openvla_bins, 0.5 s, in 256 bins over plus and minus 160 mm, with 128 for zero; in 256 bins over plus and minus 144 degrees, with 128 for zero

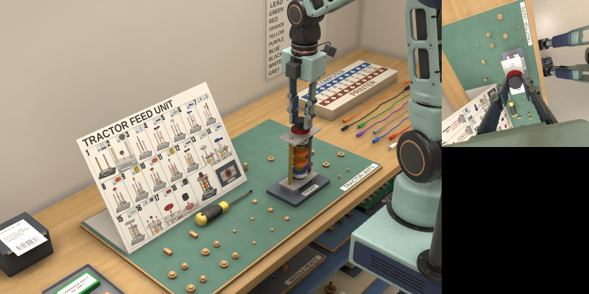R 206 -75 1492, 3 85 52, 71 35 -61, 33. Base. Camera 1748, -4 -86 -52

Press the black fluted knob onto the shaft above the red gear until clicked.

128 124 126 128 128 128 85 128 128 128
